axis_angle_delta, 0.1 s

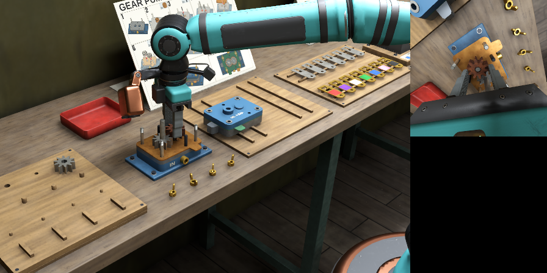R 706 -223 79, 0 0 -100, -20 98 0, 45. Camera 937 951 795, -22 -82 -53, -97 24 3

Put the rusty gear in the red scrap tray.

position: 0.1 -0.2 4.0; gripper: 3.5
